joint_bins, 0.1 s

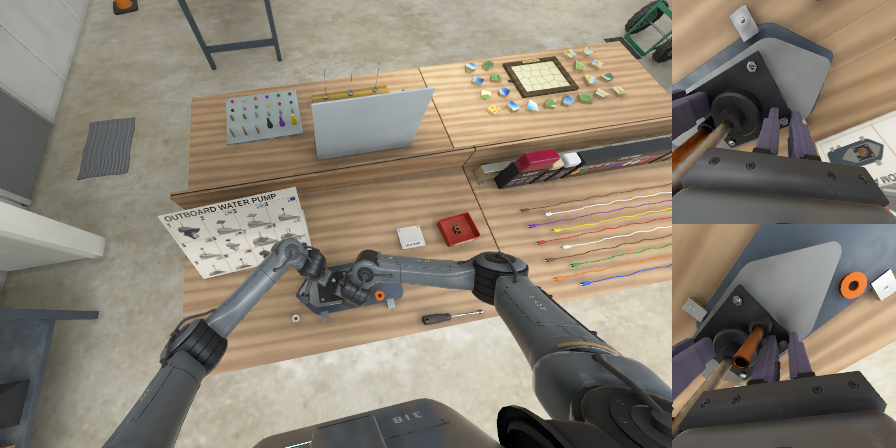R joints 35 26 -86 93 -61 -49 -5, 282 -71 80, 3 4 -100, -56 -82 -5, 17. L joints 28 11 -60 71 -69 -55 82, 360 21 80, -3 -4 -100, 64 77 -5, 17. Torso joints 659. Base. Head -12 69. Camera 215 -11 966, 35 -7 -93, -20 -98 0

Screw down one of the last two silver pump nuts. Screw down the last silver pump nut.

128 128 127 128 129 126 126 20 127 128 129 129 128 128 130 20 128 128 128 128 128 128
